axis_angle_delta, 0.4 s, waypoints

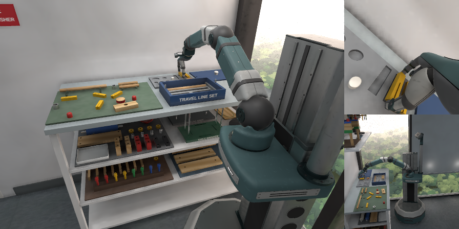R 212 -732 34, -1 0 -100, 19 -98 0, 47, tips 15 4 124, 15 87 125, 6 45 63. Base. Camera 378 573 460, -7 -87 -49, -100 8 1

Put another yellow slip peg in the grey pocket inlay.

position: 0.0 0.0 -0.5; gripper: 3.2; thumb: 0.0 0.8 0.0; index: 0.0 -0.8 0.0; middle: 0.0 0.0 0.0
base: 0.0 0.0 0.0
